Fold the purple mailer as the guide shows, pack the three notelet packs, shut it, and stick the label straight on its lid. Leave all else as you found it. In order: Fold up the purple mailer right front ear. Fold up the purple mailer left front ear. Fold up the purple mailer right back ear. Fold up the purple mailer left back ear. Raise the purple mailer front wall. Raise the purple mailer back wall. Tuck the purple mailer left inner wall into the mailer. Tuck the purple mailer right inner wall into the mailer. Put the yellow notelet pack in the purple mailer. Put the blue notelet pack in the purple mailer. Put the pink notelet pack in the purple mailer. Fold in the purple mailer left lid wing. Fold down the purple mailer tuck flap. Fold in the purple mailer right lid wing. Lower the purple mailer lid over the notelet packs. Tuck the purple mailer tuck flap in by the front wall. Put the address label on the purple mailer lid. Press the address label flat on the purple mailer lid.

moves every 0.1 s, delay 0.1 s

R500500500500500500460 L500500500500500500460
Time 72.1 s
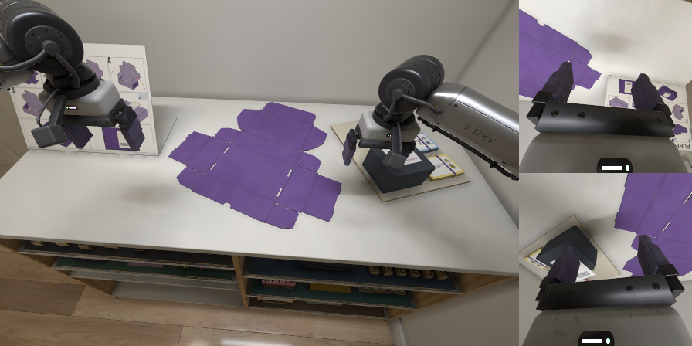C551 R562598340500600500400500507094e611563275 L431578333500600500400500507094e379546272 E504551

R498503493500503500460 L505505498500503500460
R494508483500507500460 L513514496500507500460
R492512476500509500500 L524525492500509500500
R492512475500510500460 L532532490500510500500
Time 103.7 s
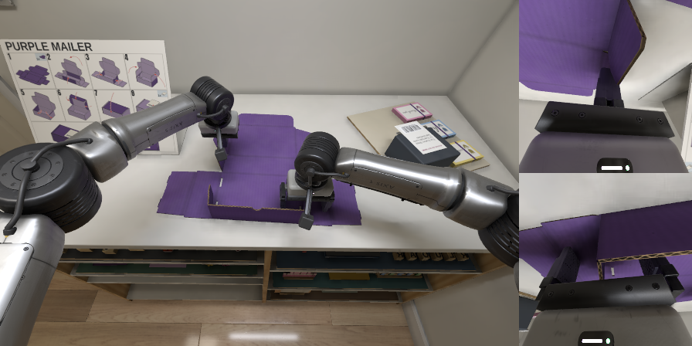C552 R529632327500600500400500502094e600579287 L476624375502597526400500506000e429569297 E501552

L498493489e490492498
L499490487e490492498
L499490486e489491497
L499490485498500500500e490491497
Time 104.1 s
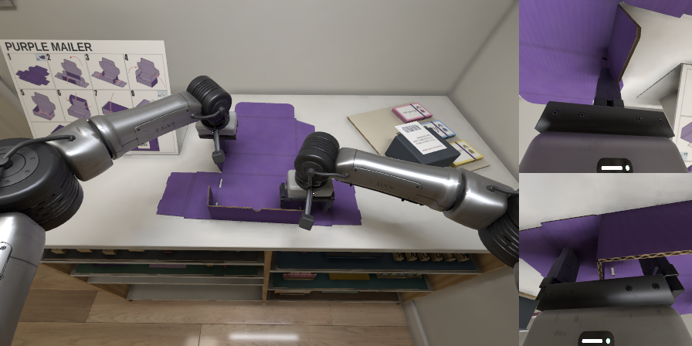C552 R529632327500600500400500501094e600579287 L475620371502596526400500506000e424566295 E501552

L499491482496500500500e490494497
L498492480494500501500e491495497
L498493479493500501500e494492498
L498496478492500501500e494495498
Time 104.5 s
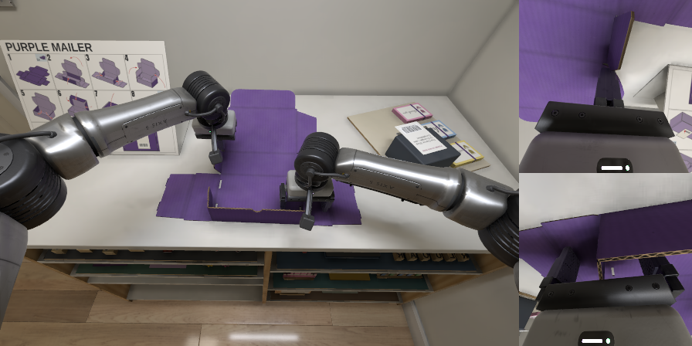C552 R529632327500600500400500500094e600579287 L475615365502598522400500506000e420563294 E501552

L497498476491500501500e493497498
L497501476491500501500e492498497
L497504476492500500500
L497507471494500500500
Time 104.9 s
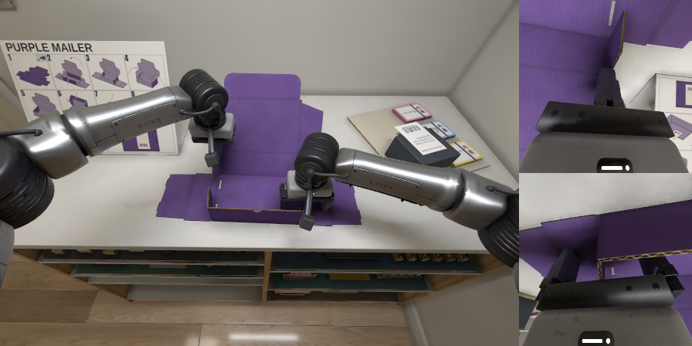C552 R529632327500600500400500500094e600579287 L475614357501599512400500506000e417561293 E501552

R500516499500502500460 L496509466496500501500
R500517499500502500460 L496511466
R500515500501503500460 L497510470
R500507506506505500500 L498509480498500500500
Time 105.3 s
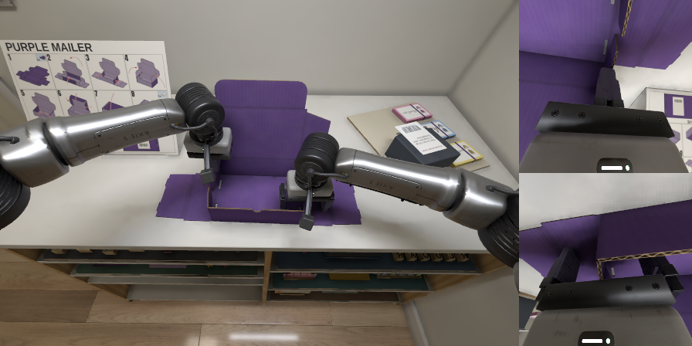C552 R529632327500600500400500500094e600579287 L474616345501600509400500507000e410560291 E501552

R499498512511507499500
R498496515515505499460
R500496514515502499460 L499503499
R501499508510501500460
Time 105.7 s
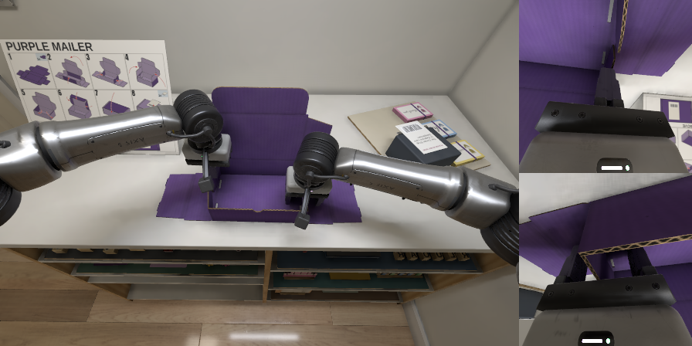C552 R529630332501599514400500506060e600578287 L473617342501600508400500507000e408560290 E501552

R501501503505500500460
hold
R501501500500500500460
R501502500500500500466
